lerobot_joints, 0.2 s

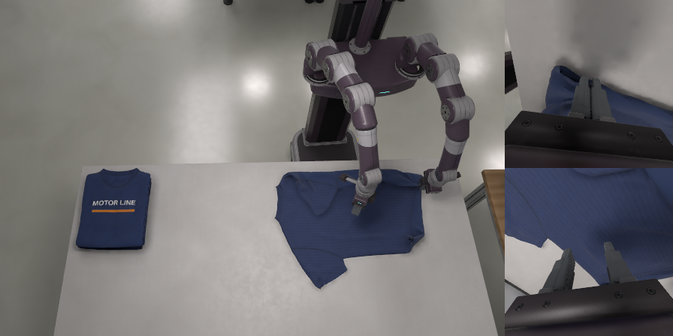R joints -12 57 10 72 -3 34 -46, 581 -86 178, 13 0 -99, -86 50 -12, 47. L joints 8 67 20 69 -4 33 -98, 464 254 38, -17 1 -98, 98 -7 -18, 6. Torso joints 839. Base. Camera 1121 -529 1732, -43 3 -90, 8 100 -1
{"right_j1.pos": -11.8, "right_j2.pos": 56.8, "right_j3.pos": 9.8, "right_j4.pos": 71.6, "right_j5.pos": -2.8, "right_j6.pos": 34.1, "right_j7.pos": -45.8, "right_grip.pos": 50, "left_j1.pos": 8.0, "left_j2.pos": 67.5, "left_j3.pos": 20.3, "left_j4.pos": 68.9, "left_j5.pos": -3.8, "left_j6.pos": 33.0, "left_j7.pos": -98.5, "left_grip.pos": 6, "t1.pos": 838.5, "forward.pos": 0.0, "left.pos": 0.0, "turn_left.pos": 0.0}

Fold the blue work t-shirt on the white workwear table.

{"right_j1.pos": -11.8, "right_j2.pos": 56.8, "right_j3.pos": 9.8, "right_j4.pos": 71.6, "right_j5.pos": -2.8, "right_j6.pos": 34.1, "right_j7.pos": -45.7, "right_grip.pos": 50, "left_j1.pos": 5.2, "left_j2.pos": 66.7, "left_j3.pos": 21.0, "left_j4.pos": 69.9, "left_j5.pos": -3.7, "left_j6.pos": 32.2, "left_j7.pos": -98.1, "left_grip.pos": 5, "t1.pos": 838.5, "forward.pos": 8.7, "left.pos": 3.8, "turn_left.pos": 1.6}
